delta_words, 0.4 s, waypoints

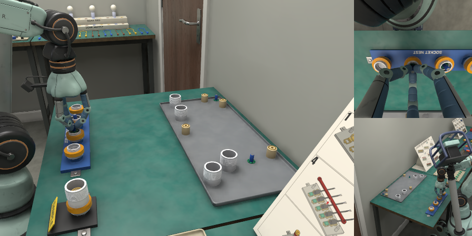R -281 376 689, -2 100 -1, 25 1 97, 5, tips 0 -11 146, 9 5 146, -9 5 146. Base. Camera 444, 0 46 89, 100 0 0

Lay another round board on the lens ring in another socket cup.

R down 8 tipaway 0 close 5t500508496i490493494m512494493 B500500500
